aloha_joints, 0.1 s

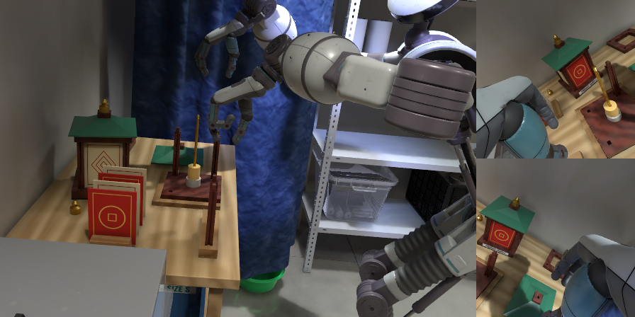R joints 106 23 -54 107 54 -100 48, 730 44 1131, 0 0 -100, 95 32 0, 55, tips 21 20 153, 30 96 155, 6 96 155. L joints -2 98 36 137 61 -75 77, 574 374 1032, 3 -1 -100, -95 -32 -2, 16, tips 21 -32 153, 23 -84 155, 8 -54 93. Torso joints 405. Base. Camera 232 1475 1410, 25 -90 -35, -95 -30 10
[-0.034, 1.716, 0.624, 2.395, 1.059, -1.315, 1.337, 0.14, 0.021, -0.032, 0.153, 0.023, -0.084, 0.155, 0.008, -0.054, 0.093, 1.847, 0.405, -0.942, 1.875, 0.942, -1.751, 0.839, 0.46, 0.021, 0.020, 0.153, 0.030, 0.096, 0.155, 0.006, 0.096, 0.155, 0.405, 0.000, 0.000, 0.000]

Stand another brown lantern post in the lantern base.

[0.012, 1.527, 0.640, 2.356, 1.051, -1.385, 1.119, 0.14, 0.021, -0.032, 0.153, 0.022, -0.085, 0.155, 0.008, -0.054, 0.092, 1.848, 0.405, -0.943, 1.875, 0.942, -1.752, 0.839, 0.46, 0.022, 0.021, 0.153, 0.030, 0.096, 0.155, 0.006, 0.096, 0.155, 0.405, 0.000, 0.000, 0.000]
